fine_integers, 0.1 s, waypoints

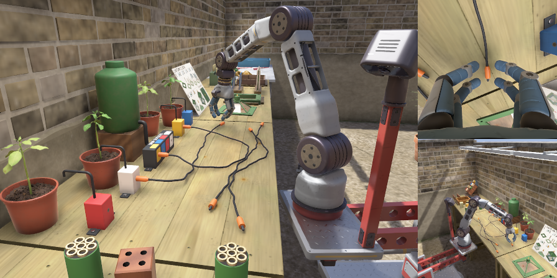R 624 -480 55, 9 -10 -99, 84 -53 13, 27, tips 18 -21 146, 18 21 146, -18 21 146, -18 -21 146. Base. Camera 686 881 409, 0 -95 -33, -100 1 -1
62404,-47962,5508,26394,14425,396,2664,1841,-2149,14623,1842,2115,14621,-1842,2128,14630,-1842,-2128,14622,0,0,0

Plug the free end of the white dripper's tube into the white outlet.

62518,-48205,4687,26962,14897,325,1602,1841,-1483,14424,1842,1229,14322,-1842,1242,14330,-1842,-1243,14322,-8,-41,0
